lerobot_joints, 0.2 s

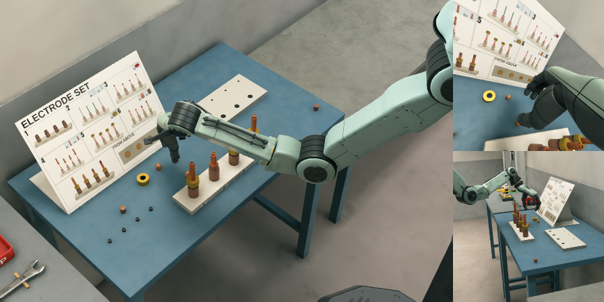R joints -28 32 78 -31 -89 54, 705 219 117, -1 -1 -100, 85 -53 -1, 48, tips 20 22 149, 31 89 150, 8 90 150, -14 48 80. Torso joints 734. Base. Camera -164 1037 1402, 43 -52 -74, -77 -63 0
{"j1.pos": -27.7, "j2.pos": 31.5, "j3.pos": 77.5, "j4.pos": -31.3, "j5.pos": -89.2, "j6.pos": 54.0, "grip.pos": 42, "thumb_x.pos": 19.7, "thumb_y.pos": 22.2, "thumb_z.pos": 148.9, "index_x.pos": 31.1, "index_y.pos": 89.1, "index_z.pos": 149.9, "middle_x.pos": 7.9, "middle_y.pos": 89.8, "middle_z.pos": 149.6, "ring_x.pos": -13.7, "ring_y.pos": 48.4, "ring_z.pos": 79.8, "t1.pos": 734.1, "forward.pos": 0.0, "left.pos": 0.0, "turn_left.pos": 0.0}

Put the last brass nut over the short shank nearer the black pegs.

{"j1.pos": -28.5, "j2.pos": 35.2, "j3.pos": 67.0, "j4.pos": -29.7, "j5.pos": -80.0, "j6.pos": 53.5, "grip.pos": 42, "thumb_x.pos": 19.8, "thumb_y.pos": 22.2, "thumb_z.pos": 148.9, "index_x.pos": 31.1, "index_y.pos": 89.1, "index_z.pos": 149.8, "middle_x.pos": 7.9, "middle_y.pos": 89.9, "middle_z.pos": 149.6, "ring_x.pos": -13.7, "ring_y.pos": 48.0, "ring_z.pos": 79.9, "t1.pos": 734.1, "forward.pos": -0.1, "left.pos": 0.0, "turn_left.pos": 0.0}
